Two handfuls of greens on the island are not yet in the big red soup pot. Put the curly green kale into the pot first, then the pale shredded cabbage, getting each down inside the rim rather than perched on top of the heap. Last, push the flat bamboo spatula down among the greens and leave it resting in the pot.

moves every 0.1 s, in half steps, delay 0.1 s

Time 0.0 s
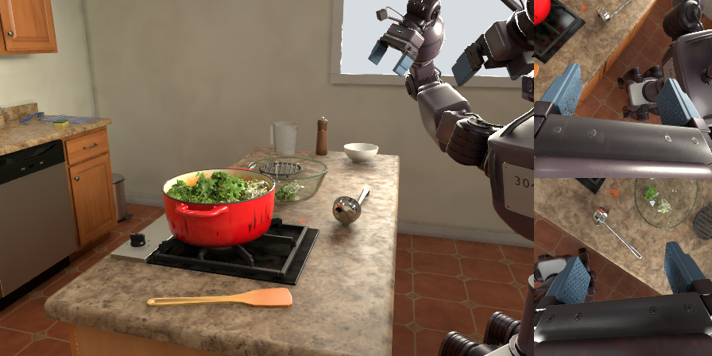C517 R582520569448586498454474584094e631537630 L595515449487559580598493521094e630558369

hold
E498510
E493534
E488562
E485580
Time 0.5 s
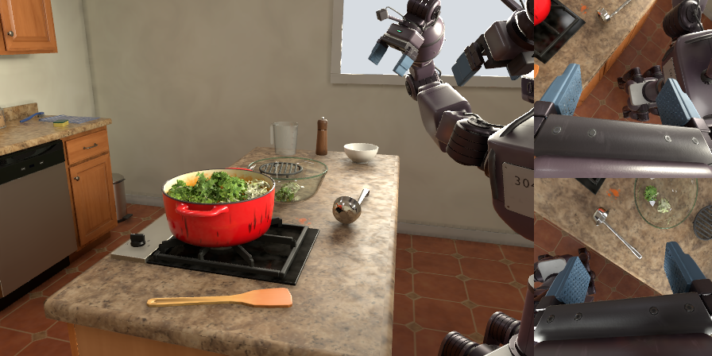C517 R582520569448586498454474585094e631537630 L595515449487559580598493521094e630558369

E486576
E490552
hold
hold
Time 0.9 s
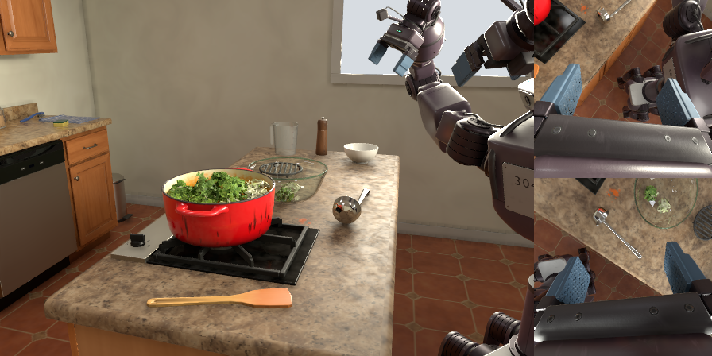C517 R582520569448586498454474585094e631537630 L595515449487559580598493521094e630558369

hold
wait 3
R498502501 L498502501
R493514498501500498500e525500492 L493518496501500498500e497512490
R488532495e545508482 L488538493e491530480
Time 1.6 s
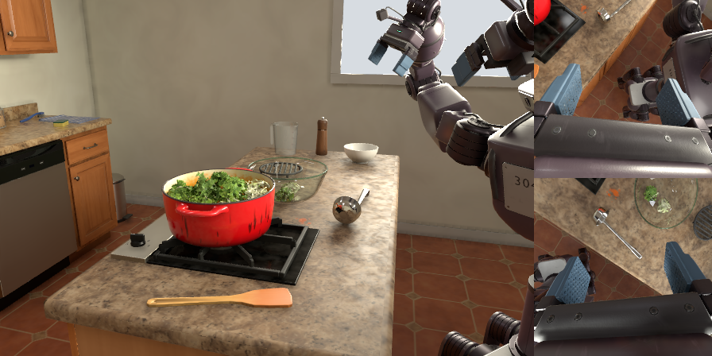C517 R582520569448586498453474584094e633536630 L595515449487559580598493521094e630559369

R490544492501500498500e536530478 L489550490501500498500e481540474
R497542495e498558484 L495542497e477536477
R508530506499500502500e475566492 L508526506e477522481
R515512511497500505500e481548499 L517502510499500504500e489500490
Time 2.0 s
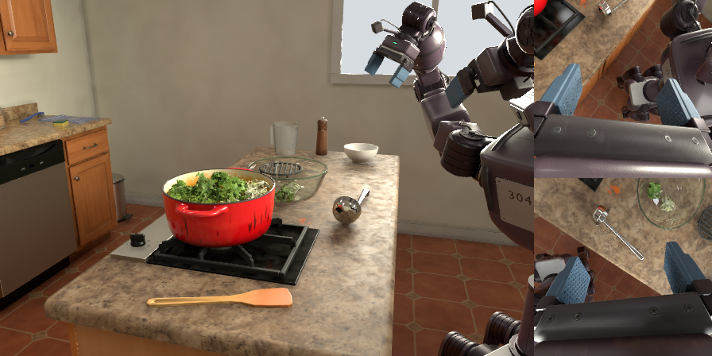C517 R580529567450587499453474584094e634547626 L593525448488559580597490521094e625567364

R515498509e494520502 L517492508e501490496
L509494504499500502500
hold
hold
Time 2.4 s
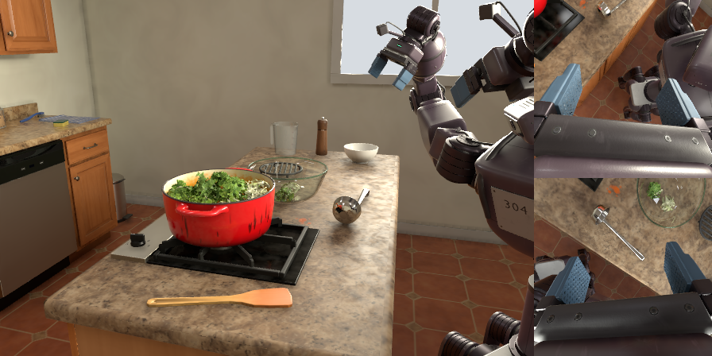C517 R583529569448585498454474585094e634549627 L596524449487559579598493521094e625565363

R490508501500506500495
R486514508498516501491e497506503
R469528516496530501500e491512504
R450544523494542502488e491514504
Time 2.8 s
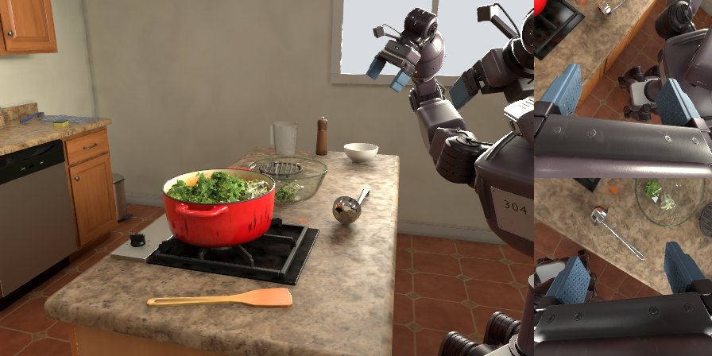C517 R579533571448585503464475590085e633550627 L596525449487559580598493521094e625565363

R439554528492552502500e493512504
R436556533490560503500e494504502
R435558535490564503500e494496500
R432562534492564502500e493486496
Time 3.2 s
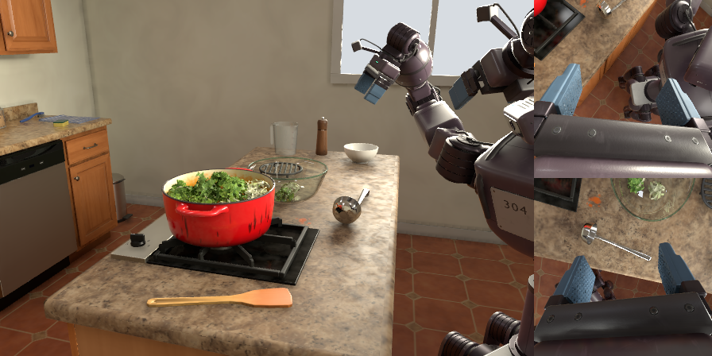C517 R567543577451585516499481598080e631551627 L596525449487559580598493521094e625565363

R430564533493564504500e490478494
R432562534491564504500e483472492
R435560535491564504500e473470491
R434562534492564502500e460472488
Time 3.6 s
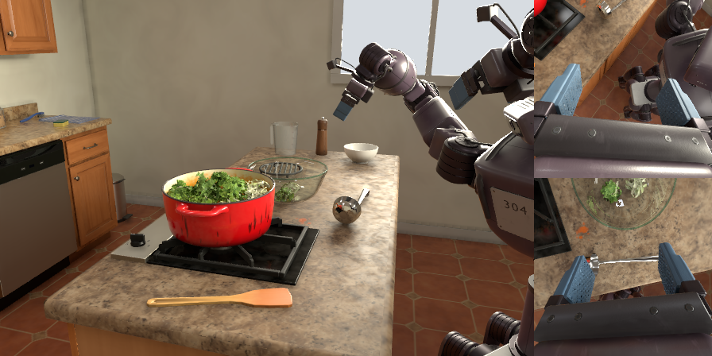C517 R553556584460586532545488589080e628546626 L596525449487559580598493521094e625565363

R432564532492564502500e449478488
R434562532490564503500e443484488
R436560533491564504500e437488487
R436562531493564504500e432494486
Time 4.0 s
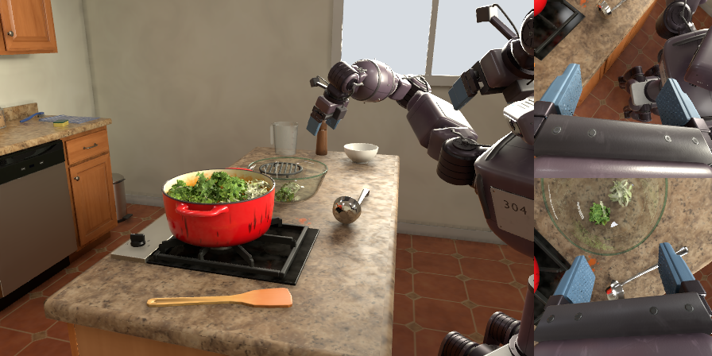C517 R538569591477588541580494559080e616542623 L595525449487559580598493521094e625565363

R433564530492564502500e428502486
R433562530490562503500
R441554528493556504500
R452546523495548503500
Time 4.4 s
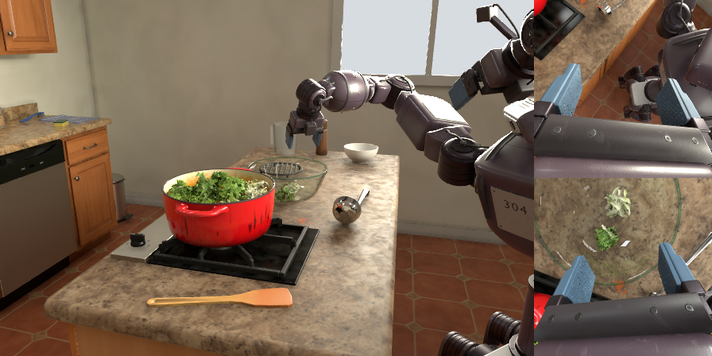C517 R524583597494591542598498517080e601543620 L595525449487559580597493521094e625565363

R465534515494534502500
R475522508496522501500
R489510505
hold
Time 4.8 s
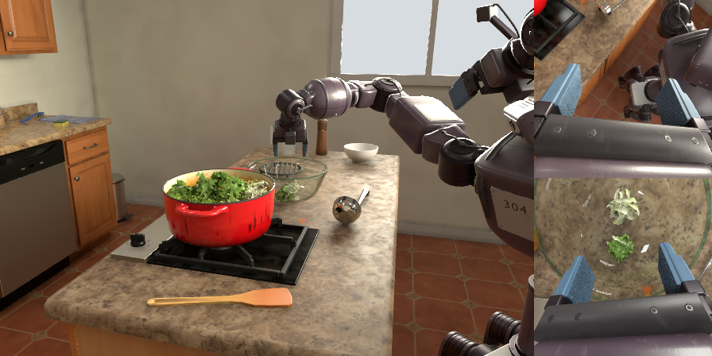C517 R518589600503592539600499494080e595545618 L595525449487559580597493521094e625565363

hold
R499500498500500500500
R498502499
R498512501500502500500
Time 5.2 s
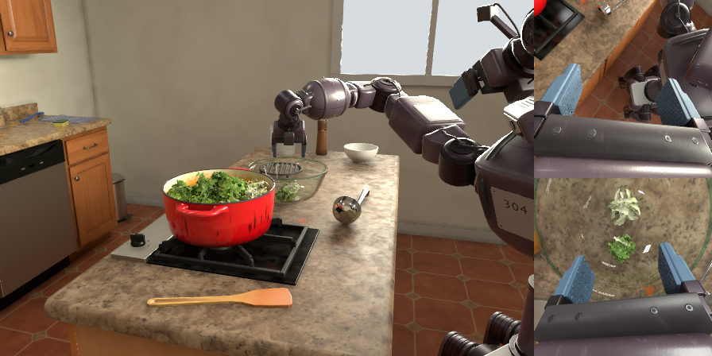C517 R518589600503592539600500494080e595545618 L595525449487559580598493521094e625565363

R496526501498504501500
R494550500498506501500
R492570500496510501500
R492580500496510501500
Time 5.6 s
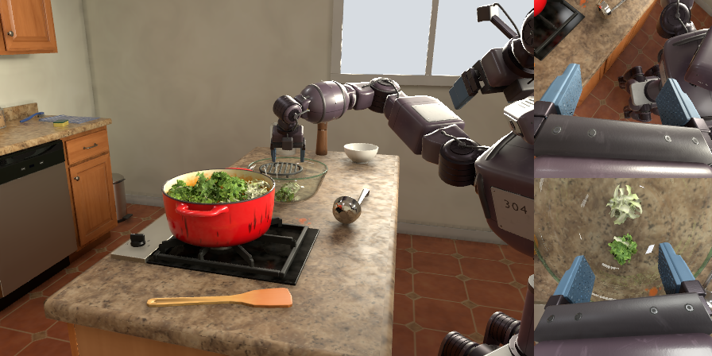C517 R516599600504593538599500489080e593545617 L595525449487559580598493521094e625565363

R489576499496510501500e478516495
R491558498498508501500
R494536500498506501500
R500518500
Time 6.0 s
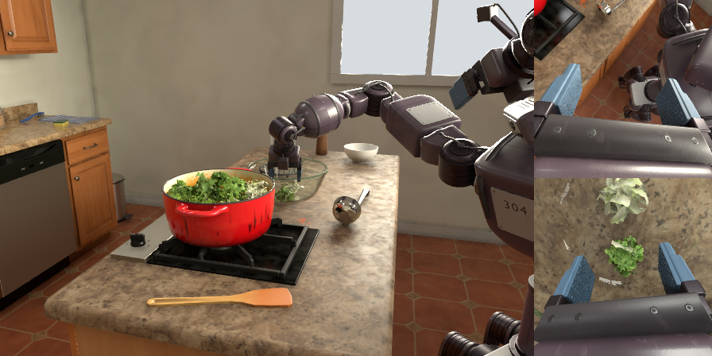C517 R514611600506593536599500484080e589548616 L595525449487559580598493521094e625565363

hold
hold
hold
R500512500
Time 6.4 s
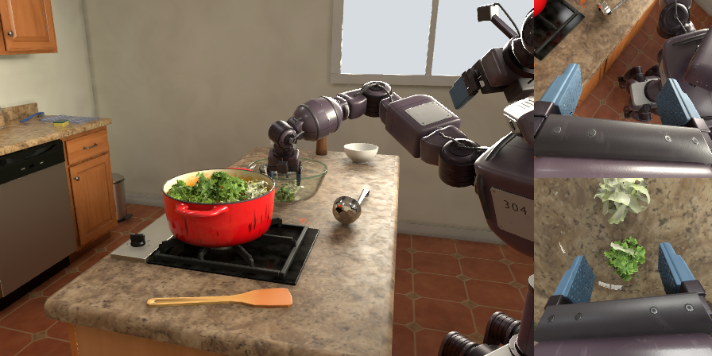C517 R514613600506593535599500483080e589548616 L595525449487559580598493521094e625565363

R501524502
R501540502
R501548502500498500500
R501546502
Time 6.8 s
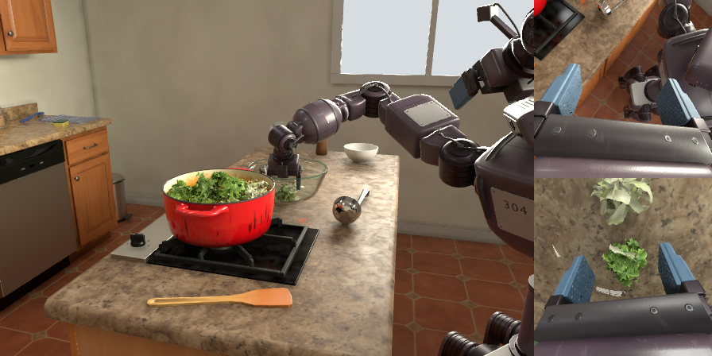C517 R514619600506593535599500483080e587549615 L595525449487559580598493521094e625565363

R500536500
R500526500
R500516500
R500512500500500500465
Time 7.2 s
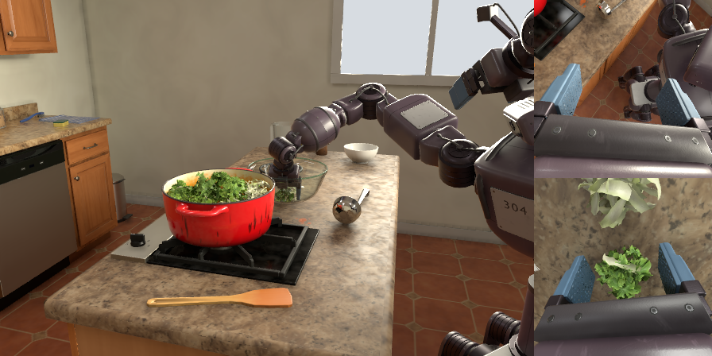C517 R514625600505593535599501484080e585549615 L596525449487559580598493521094e625565363

hold
hold
hold
hold
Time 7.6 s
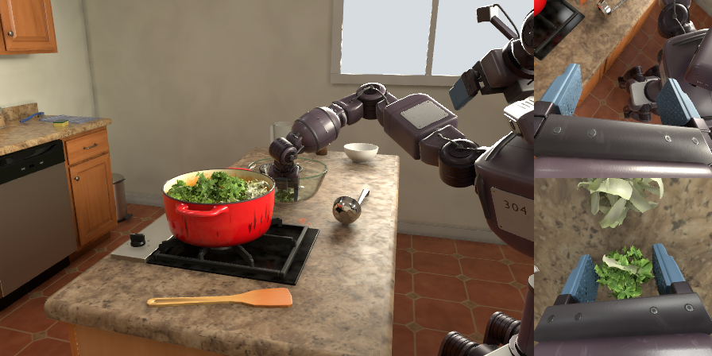C517 R514626600505593536599501484059e585549615 L595525449487559580598493521094e625565363

hold
hold
hold
hold
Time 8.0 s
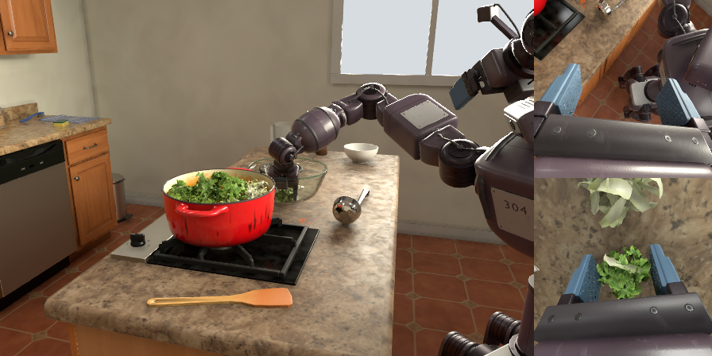C517 R514626600505593535599501484062e585549615 L595525449487559580598493521094e625565363

hold
R502506501
R502498501
R502484499
R500460500
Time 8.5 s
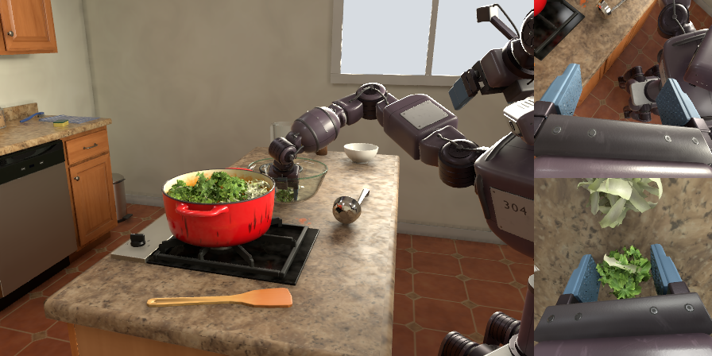C517 R514625600506593535599500484063e586549615 L595525449487559580598493521094e625565363

R498436499500498500500
R495416495502490501500e519494510
R489406490502482501500
R484398486504474501500
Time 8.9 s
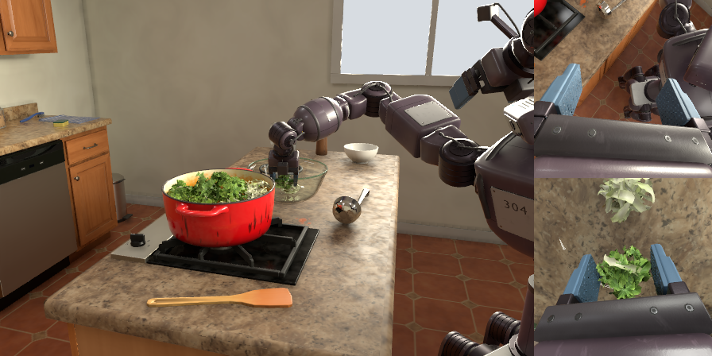C517 R513605599501593537600501493063e590547617 L595525449487559580598493521094e625565363

R480398478507468502500
R471406466507464502500
R461414454507462502500
R450424443507462502500
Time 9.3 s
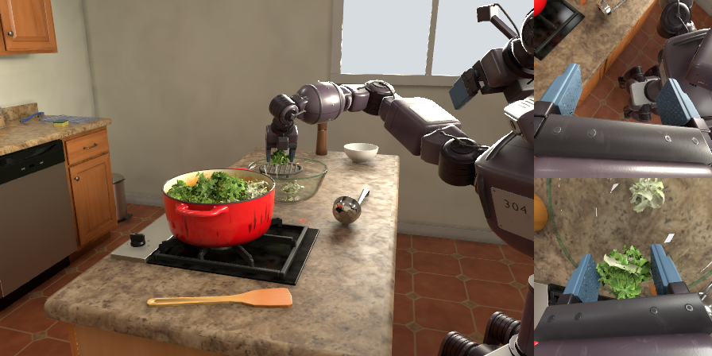C517 R508587593491591540599503517063e588547615 L595525449487559580598493521094e625565363

R443436432507462504500
R437448423507462504500
R433456418507460502500
R432468414505460503500
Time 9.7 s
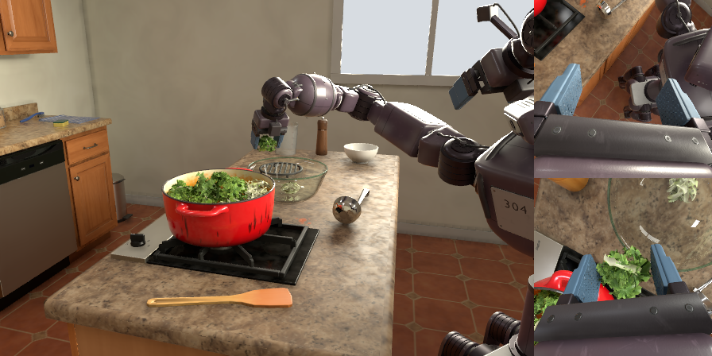C517 R493574575476589539588503547063e574552608 L595525449487559580598493521094e625565363

R430482413505462505500
R429492411507462504500e434520443
R426498407507462504500e438512437
R428504407505462505500e444512436
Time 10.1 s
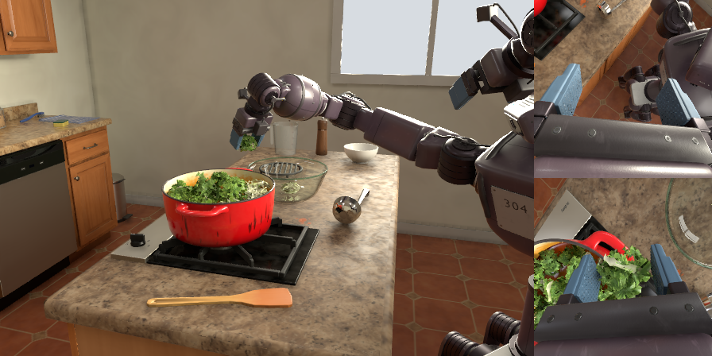C517 R480572558465587536574502567063e559556595 L595525449487559580598493521094e626565363

R429510409505462505500e446522435
R436514420505464505500e456520443
R448514433505470505500e467514451
R465512451503478503500
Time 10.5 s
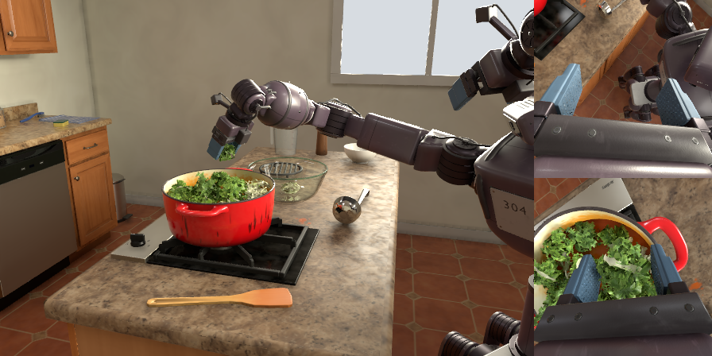C517 R466574541455584529555501584063e549559583 L595525449487559580598493521094e625565363

R477514469502486501500
R486510487
hold
R500498500
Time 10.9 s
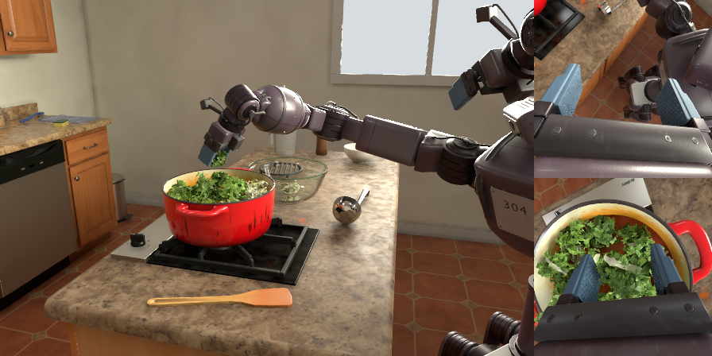C517 R463575537452584527549500587063e547560579 L595525449487559580598493521094e625565363

hold
R500504500
hold
R500506500
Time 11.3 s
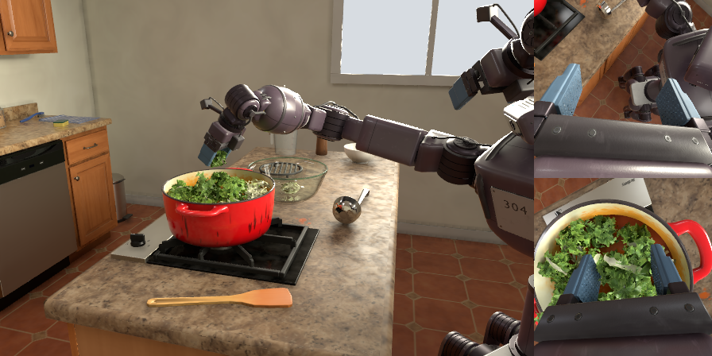C517 R463576537453584527549500587063e547561580 L595525449487559580598493521094e625565363

R496518501
R492538500
R489554499
R491556498
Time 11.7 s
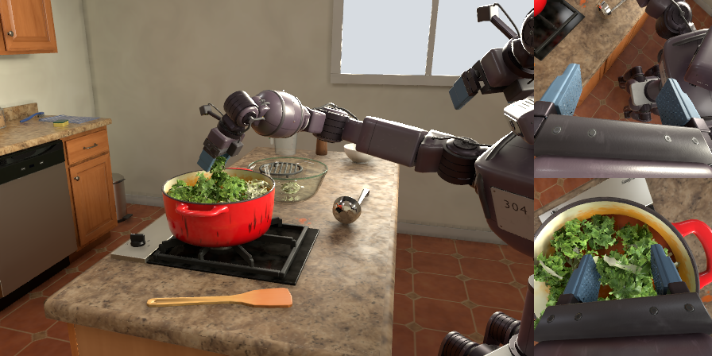C517 R462583537453584527549500587063e547563580 L595525449487559580598493521094e625565363

R494548500
R494538502
R496532501
R496530501
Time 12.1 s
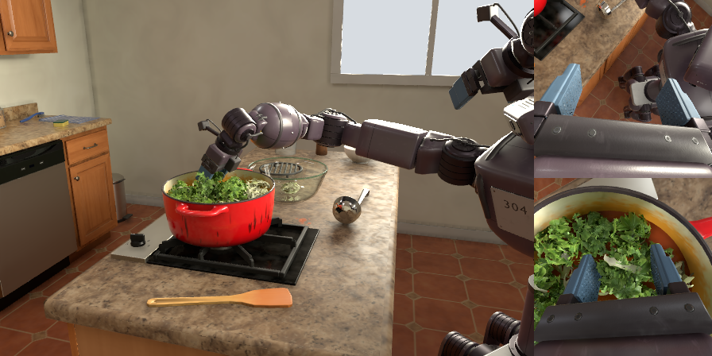C517 R460592537453584527549500587062e547566580 L595525449487559580598493521094e625565363

R496528501
R499526502
R499522502
R498514501500500500517
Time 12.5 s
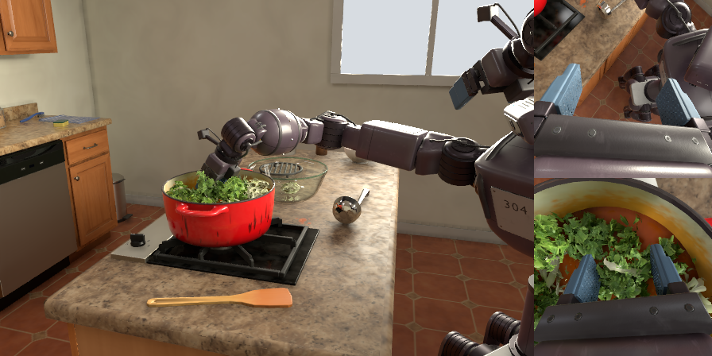C517 R460597537452584527549500587062e547568581 L595525449487559580598493521094e625565363

hold
hold
hold
hold
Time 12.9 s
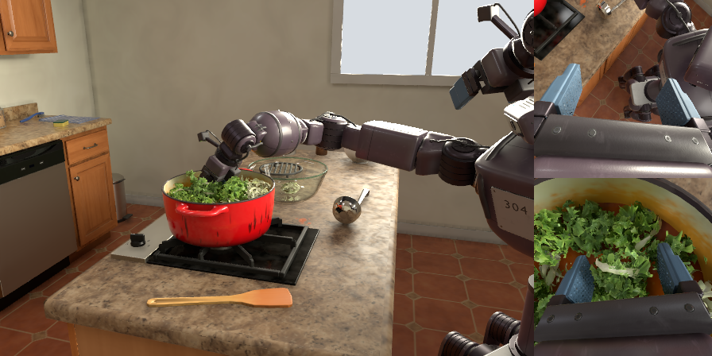C517 R460597536452584527549500587078e547568580 L596525448487559580598493521094e625565363

hold
hold
hold
R496498509
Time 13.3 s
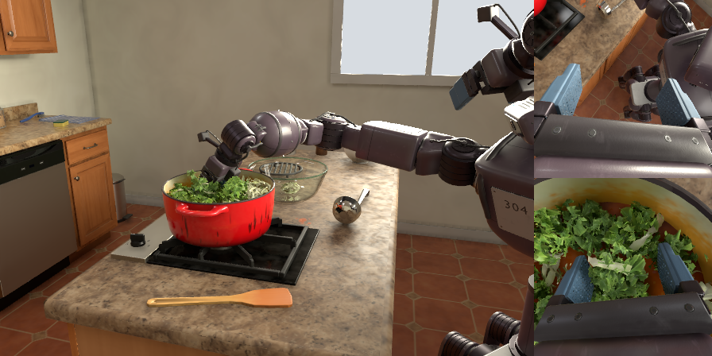C517 R460597536453584527550500587077e546568580 L595525449487559580598493521094e625565363

R496488509500498500500
R497470513500500500500
R502446516500502500500
R510428524500508500500
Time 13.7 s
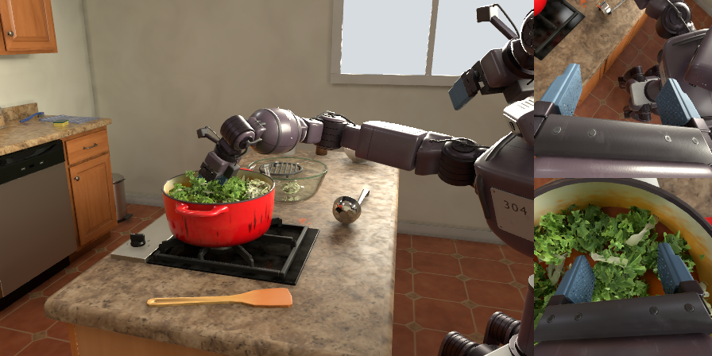C517 R460591537453584527550500587078e547566580 L595525449487559580598493521094e625565363

R520422536500514500500
R531426550500520500500
R544438565500526500500
R555458579498532499500e538472550
